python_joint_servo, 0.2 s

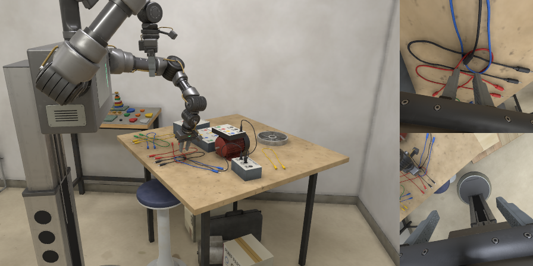R joints 139 -4 -87 109 -69 45 -147, 311 55 524, 0 0 -100, 0 -100 0, 110. L joints 81 33 -124 92 -73 -10 -91, 440 380 63, -16 32 -94, -89 -46 0, 26. Torso joints 848. Base. Camera 367 -1183 709, 10 94 -34, 99 -10 0
right.servo_j([2.419, -0.074, -1.515, 1.898, -1.199, 0.778, -2.562])
right.gripper.move(0.110)
left.servo_j([1.420, 0.579, -2.163, 1.610, -1.267, -0.170, -1.590])
left.gripper.move(0.026)
torso.move(0.848)
base.move(0.000, 0.000, 0.000)

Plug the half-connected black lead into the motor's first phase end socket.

left.servo_j([1.396, 0.543, -2.197, 1.603, -1.234, -0.236, -1.709])
left.gripper.move(0.022)
